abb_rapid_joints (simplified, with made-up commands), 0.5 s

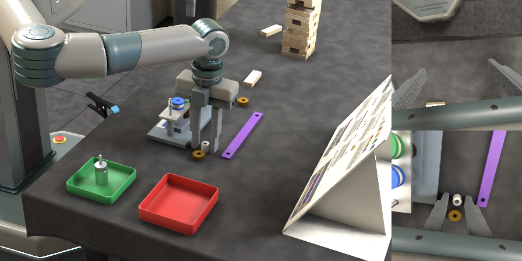R joints 86 49 -89 94 -93 89 -40, 642 -328 19, 0 0 -100, 100 -9 0, 34. L joints 96 38 -79 128 -77 99 -89, 455 147 151, 0 0 -100, 0 100 0, 128. Torso joints 533. Camera 1017 -1491 843, -27 79 -54, 94 34 2
T_ROB_R: MoveAbsJ [86.2,49.0,-88.6,93.7,-92.8,88.5,-39.9], v10, fine, tool0;
T_ROB_R: g_MoveTo 33.7;
T_ROB_L: MoveAbsJ [96.4,38.2,-79.2,127.5,-77.0,98.6,-89.2], v10, fine, tool0;
T_ROB_L: g_MoveTo 128.0;
Set_torso [533.2];

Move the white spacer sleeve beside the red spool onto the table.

T_ROB_R: MoveAbsJ [91.7,47.6,-85.9,96.3,-88.5,95.0,-35.7], v150, fine, tool0;
